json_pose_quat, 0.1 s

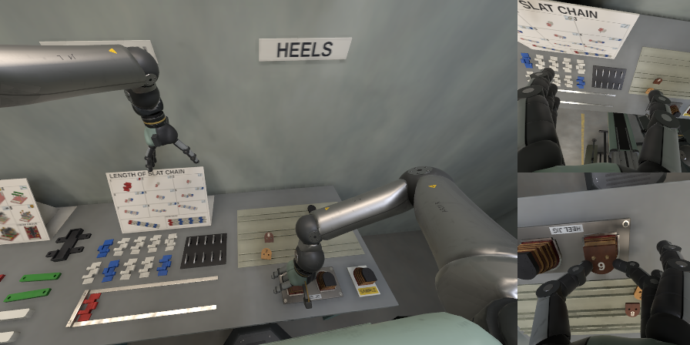R 294 -172 875, 0 0 -100, 4 100 0, 28, tips 0 -25 144, 23 78 145, 0 20 146, -23 79 145. L 640 221 1197, 0 0 -100, 0 -100 0, 126, tips 0 76 145, 23 -74 147, 0 -74 147, -23 -74 147. Base. Camera 137 -12 1592, 71 -10 -69, -14 -99 0
{"right": {"position": [0.294, -0.172, 0.875], "rotation": [0.002, -0.022, -1.000, 0.001], "gripper": 0.028, "thumb": [0.000, -0.025, 0.144], "index": [0.023, 0.078, 0.145], "middle": [0.000, 0.020, 0.146], "ring": [-0.023, 0.079, 0.145]}, "left": {"position": [0.640, 0.221, 1.197], "rotation": [0.000, -1.000, 0.000, 0.001], "gripper": 0.126, "thumb": [0.000, 0.076, 0.145], "index": [0.023, -0.074, 0.147], "middle": [0.000, -0.074, 0.147], "ring": [-0.023, -0.074, 0.147]}, "base": [0.000, 0.000, 0.000]}

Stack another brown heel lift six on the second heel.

{"right": {"position": [0.294, -0.172, 0.866], "gripper": 0.013, "thumb": [0.000, -0.001, 0.135], "index": [0.023, 0.079, 0.145], "middle": [0.000, -0.013, 0.128]}}
